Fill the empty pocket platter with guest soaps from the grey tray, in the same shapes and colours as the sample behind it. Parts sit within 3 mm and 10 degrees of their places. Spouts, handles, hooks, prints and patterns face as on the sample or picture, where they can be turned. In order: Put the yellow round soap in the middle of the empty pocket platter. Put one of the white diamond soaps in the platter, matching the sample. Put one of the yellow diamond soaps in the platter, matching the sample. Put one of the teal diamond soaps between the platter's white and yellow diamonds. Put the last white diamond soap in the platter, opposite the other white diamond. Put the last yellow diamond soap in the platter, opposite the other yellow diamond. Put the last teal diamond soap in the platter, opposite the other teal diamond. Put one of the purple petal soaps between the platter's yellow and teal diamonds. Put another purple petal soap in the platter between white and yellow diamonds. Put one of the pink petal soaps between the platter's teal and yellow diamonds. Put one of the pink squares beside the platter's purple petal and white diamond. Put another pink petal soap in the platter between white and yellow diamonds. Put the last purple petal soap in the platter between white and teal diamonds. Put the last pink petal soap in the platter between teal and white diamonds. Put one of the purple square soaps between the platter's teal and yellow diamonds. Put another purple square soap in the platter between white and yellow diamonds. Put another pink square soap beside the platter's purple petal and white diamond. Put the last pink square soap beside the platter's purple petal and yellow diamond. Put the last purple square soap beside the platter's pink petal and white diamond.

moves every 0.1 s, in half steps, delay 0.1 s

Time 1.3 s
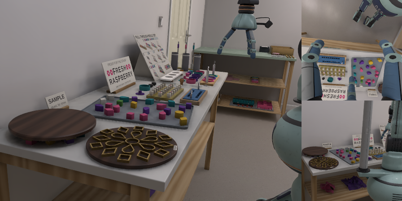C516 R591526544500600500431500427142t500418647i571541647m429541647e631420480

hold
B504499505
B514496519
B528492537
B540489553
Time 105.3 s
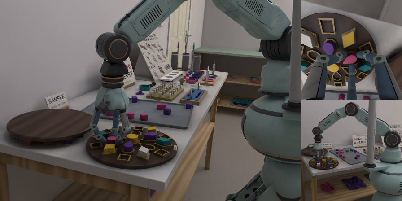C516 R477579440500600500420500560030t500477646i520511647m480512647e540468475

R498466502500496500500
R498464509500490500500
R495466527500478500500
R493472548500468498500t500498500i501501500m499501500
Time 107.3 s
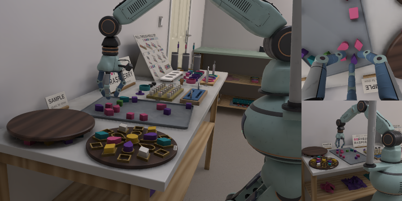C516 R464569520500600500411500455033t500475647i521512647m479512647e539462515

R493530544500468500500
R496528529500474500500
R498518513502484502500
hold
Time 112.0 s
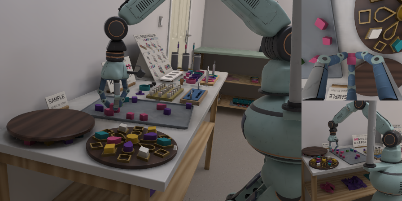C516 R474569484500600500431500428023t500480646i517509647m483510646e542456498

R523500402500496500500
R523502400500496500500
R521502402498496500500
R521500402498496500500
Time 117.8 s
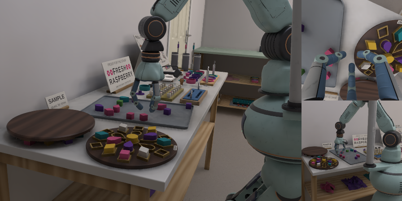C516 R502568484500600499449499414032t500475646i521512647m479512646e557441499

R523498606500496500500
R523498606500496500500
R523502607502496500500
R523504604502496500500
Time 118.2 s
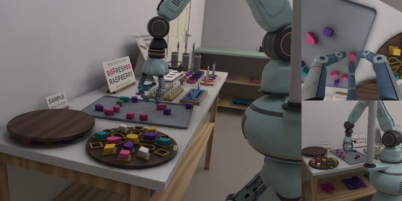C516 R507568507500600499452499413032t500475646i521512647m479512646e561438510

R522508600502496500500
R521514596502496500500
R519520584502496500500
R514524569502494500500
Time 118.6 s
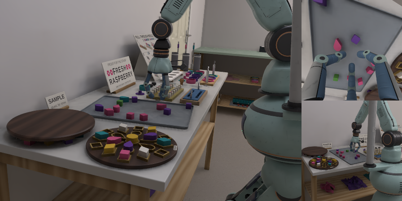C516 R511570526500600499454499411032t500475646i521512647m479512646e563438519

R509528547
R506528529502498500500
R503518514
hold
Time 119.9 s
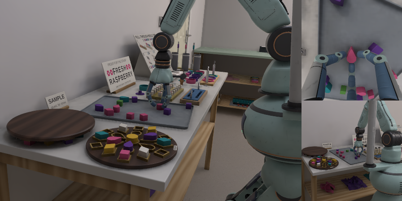C516 R514582538500600500457500410032t500475646i521512647m479512646e556444526

hold
hold
Rt500504500i495498500m504498500
hold
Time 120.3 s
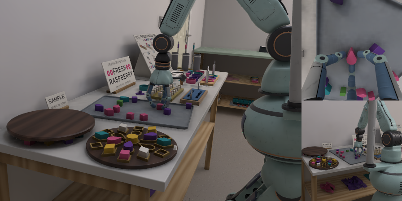C516 R514583538500600500457500410032t500476646i521512647m479512646e555445526

Rt500504500i495498500m504498500
Rt500504500i495497500m504497500
Rt500501500i498499499m502499499
Rt500503498i494496497m506497497
Rt500505498i493496496m507496496
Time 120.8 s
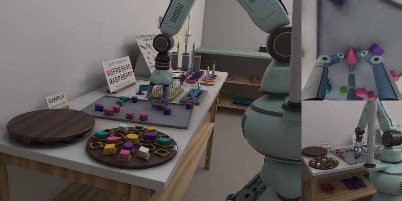C516 R514583538500600500457500410024t500479647i517510647m482510647e555445526

Rt500505498
hold
hold
R500486500
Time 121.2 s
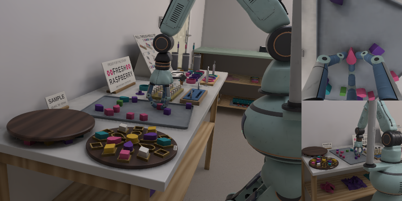C516 R514583538500600500457500410023t500480646i516509646m483510646e555445526

R500472500m505497498
R500462498500504500500
R499458494500510500500
R495462483500520500500
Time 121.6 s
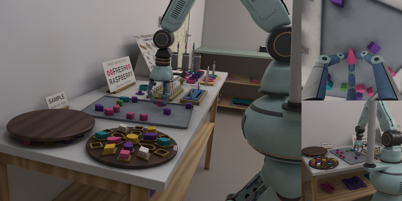C516 R514579538500600500456500410023t500480646i516509646m483510646e559442525

R492470471500530500500
R487478458500536500500
R485484446498536500500
R482490440498536500500
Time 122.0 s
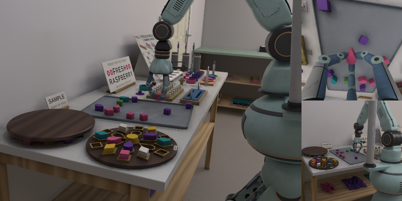C516 R512571532500600501438500421023t500480646i516509646m483510646e562438521

R482494438500536500500
R484498438500536498500
R484500438500536500500
R484502440500536500500
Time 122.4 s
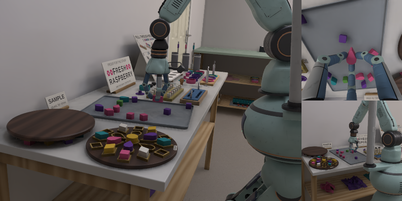C516 R509569518500600500420501441023t500480646i516509646m483510646e561438515

R484500438498536500500
R484500438498538500500
R484500438500536500500
R482500438500536500500
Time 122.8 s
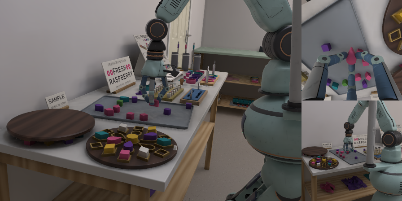C516 R505570505500600500406500465023t500480646i516509646m483510646e559439509

R484500438500536500500
R484500438498536500500
R484500438498536500500
R482500440500536500500
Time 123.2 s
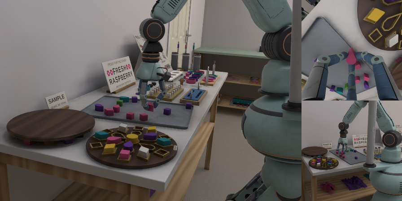C516 R502569491500600500400500491023t500480646i516509646m483510646e557441503

R484502438500536500500
R484502438500536500500
R484502438500536500500
R484504440500536500500
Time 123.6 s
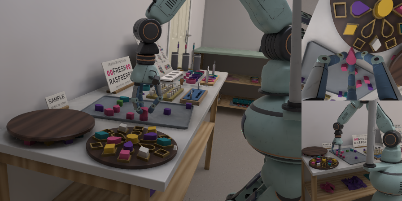C516 R498570479500600500401500515023t500480646i516509646m483510646e554444497

R485508444498536502500
R486510452498536502500t500505498i495496498
R487512458500536500500
R492514471500532500500
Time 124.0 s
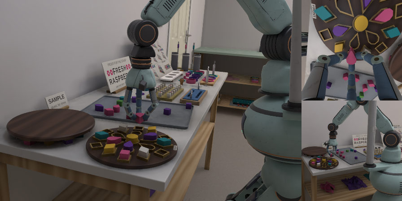C516 R495571466500600500410500544023t500480646i516509646m483510646e551448490

R496516482498526500500
R499508494498516500500
hold
R498500500
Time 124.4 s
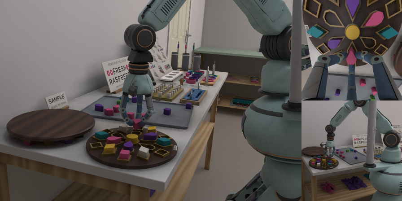C516 R494574461500600500420500560023t500480646i516509647m483510646e549450488

hold
R500502500
R500508500
R498516500
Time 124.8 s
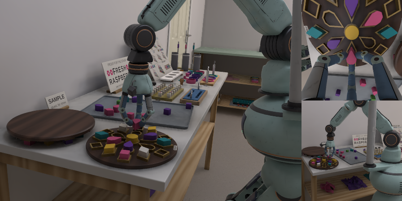C516 R493574461500600500421500561023t500480646i516509647m483510646e549450488

R498522500
R500522500
R500516500
R500512500
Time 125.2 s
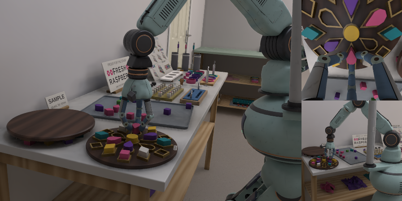C516 R493577461500600500421500561023t500480646i516509647m483510646e547453487

R500508500
R500506500t500504498i495497497m504497498
Rt500501499i498499499m501499499
Rt500499500i501501500m499501500
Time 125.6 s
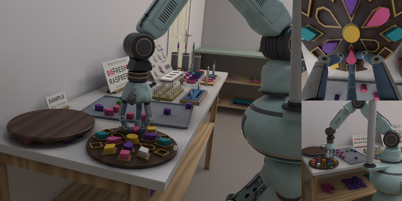C516 R493580461500600500421500561023t500480646i516509647m483510646e546454487

Rt500497500i502501500m498501500
Rt500498500i502501500
hold
Ri502501500m499501500
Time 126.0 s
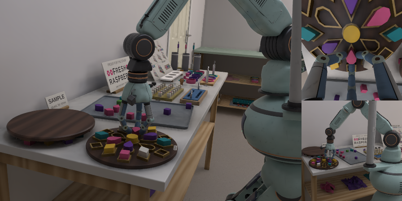C516 R493580461500600500421500561027t500477646i518510647m481511646e546454487

Ri502501500
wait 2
R500488500
R500474502500502500500
R499466504500506500500
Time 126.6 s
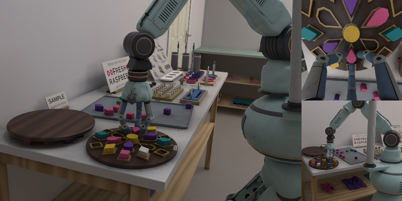C516 R493578461500600500421500561030t500477646i520511647m480511646e547453487

R494464509502510500500
R482466524502518500500
R472472544500528500500t500499500i501501500m499501500
R460480565500532500500
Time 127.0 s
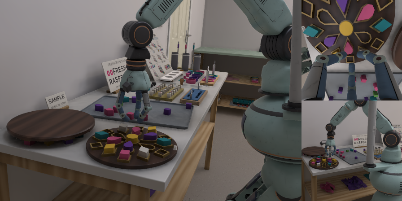C516 R491571465500600500428500569030t500477646i520512647m480512646e549450489

R449486580500534500500
R442492589500534500500
R443496591500532500500
R443500591502532500500
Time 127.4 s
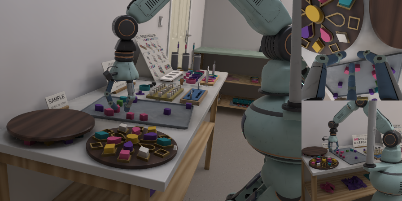C516 R480568482500600500447501585032t500476646i521512647m479512646e546451497

R441502593502534502500
R441502593500532502500
R441504591500532500500
R442510589502532500500
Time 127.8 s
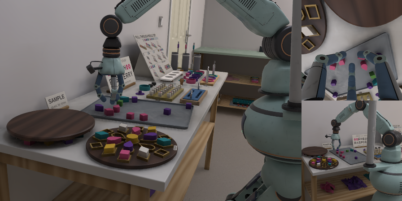C516 R468568500500600500467500594032t500476646i521512647m479512646e541458506

R447514584502532502500
R455518572500532502500
R463522560500532502500
R474526542502528502500
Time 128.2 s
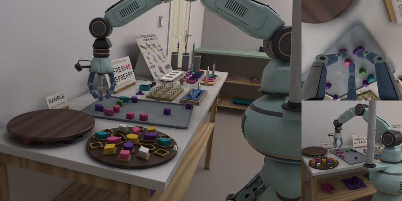C516 R456571520500600499494501600032t500476646i521512647m479512646e534470514

R483526526502524500500
R492518512500514500500
hold
hold
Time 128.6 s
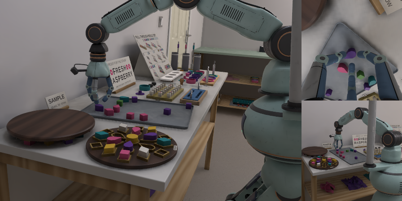C516 R453576525501600500509500600032t500476646i521512647m479512646e531477517

hold
hold
hold
R500510500
R500522500
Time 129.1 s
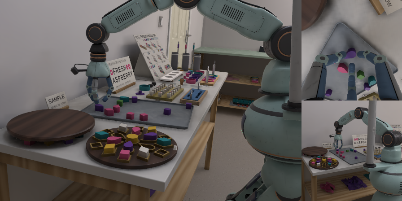C516 R453576525500600500508500600032t500476646i521512647m479512646e531477517

R498528500
R498526500
R500520500
R502510500
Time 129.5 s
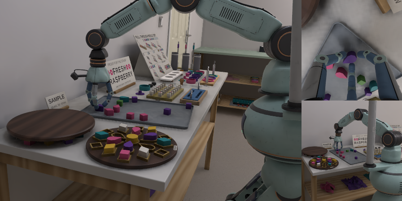C516 R452582525500600500508500600032t500476646i521512647m479512646e530480518

R502504500
hold
Rt500504500i495497500m504497500
hold
Rt500504500
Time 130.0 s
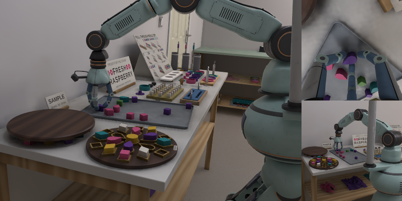C516 R453582525500600500508500600031t500477646i520512647m480512646e529480518

Rt500504501i495497500m504498500
Rt500501500i497498499m503498499
Rt500504498i493496496m507496497
Ri493496496m507496496
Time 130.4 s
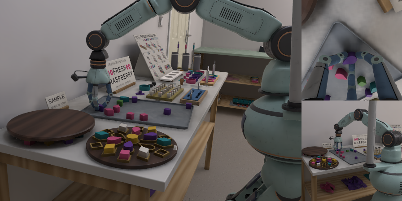C516 R453582525500600500508500600024t500480647i517510647m483510647e529480518

hold
Rm506497497
Rt500505498
hold
R500498500
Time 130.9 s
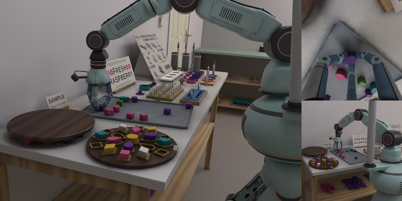C516 R453582525500600500508500600023t500480646i516509647m483509646e529480518

R500488500
R500474500
R500464498
R502460491
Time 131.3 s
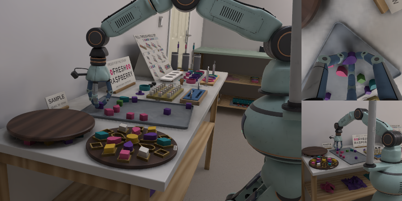C516 R453579525500600500508500600023t500480646i516509647m483509646e530479518

R511464471
R518468449
R527478429500502500500
R534484414
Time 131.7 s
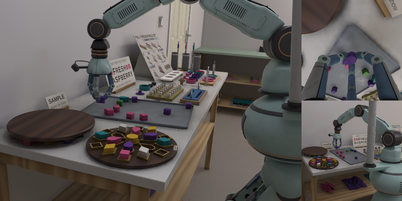C516 R455571517500600500508500600023t500480646i516509647m483509646e533472515

R538490403
R539494398500502500500
R537498399
R537498399500502498500
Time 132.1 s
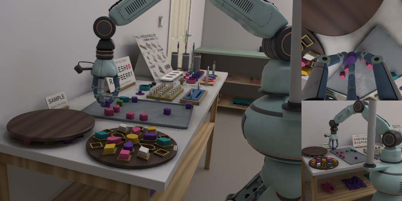C516 R463570498500600500510500600023t500480646i516509647m483509646e537463505

R539500398500502498500
R537502399
R536504403500502500500
R537506407
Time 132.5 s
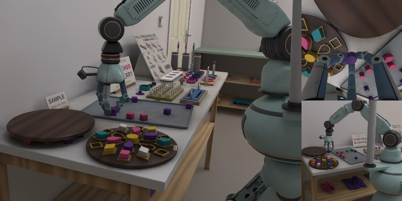C516 R472570474500600501511499599023t500480646i516509647m483509646e541459495

R531510418
R524512436498502498500
R517516454
R511514471
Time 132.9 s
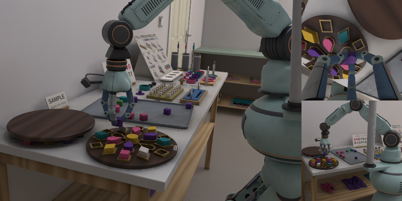C516 R478572458500600500512500599023t500480646i516509647m483509646e543459486

R506508487
hold
hold
hold
R498510502500502500500
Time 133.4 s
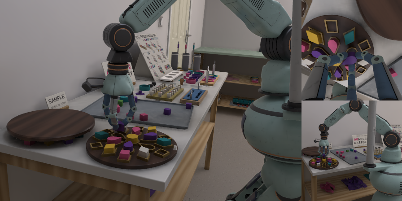C516 R479574455500600500512500599023t500480646i516509647m483509646e543460484

R498518502
R500520502
R500518500
R500516500
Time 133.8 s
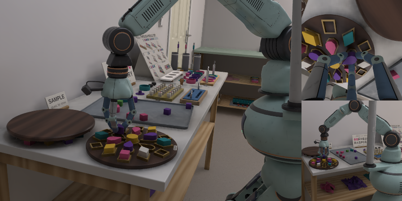C516 R479577455500600500513500599023t500480646i516509647m483509646e542461484

R500512500
R500510502
R500506502t500504498i496497498m504497498
R500502500t500501499i499499499m501499499
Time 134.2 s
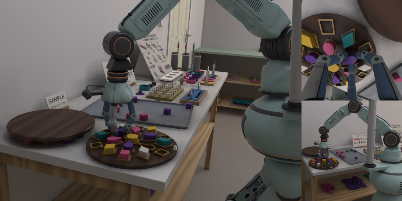C516 R479580455500600500513500599023t500480646i516509647m483509646e541463483

Rt500499500i501501500m499501500
Rt500497500i502501500m498501500
Rt500498500
hold
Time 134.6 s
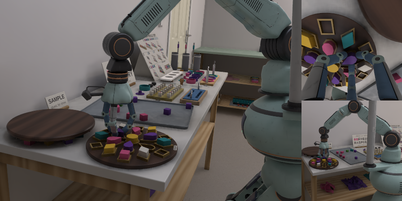C516 R479580455500600500513500599027t500478646i518510647m481510646e540463483

Ri502501500m499501500
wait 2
R500488500
R500476500
R500466502
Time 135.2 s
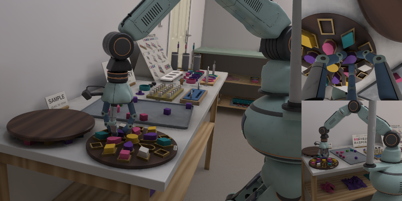C516 R479579455500600500513500599030t500477646i520511647m480511646e541462484

R500464508
R495466527
R493472548500502500500t500499500i501501500m499501500
R491478569
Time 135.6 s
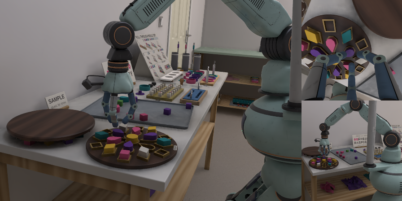C516 R479572458500600500513500599030t500477646i520511647m480511646e543458486

R490486584
R488492594
R487496598
R489498596
